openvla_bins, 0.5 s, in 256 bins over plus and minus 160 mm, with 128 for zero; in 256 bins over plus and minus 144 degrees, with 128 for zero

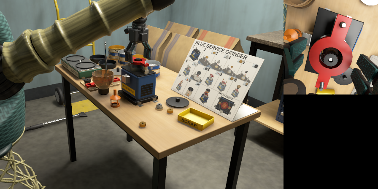R -17 -176 1364, -2 91 41, 82 -22 53, 95. Base. Camera 611, 2 -91 -41

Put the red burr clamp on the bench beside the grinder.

127 130 128 128 128 128 168 128 128 128
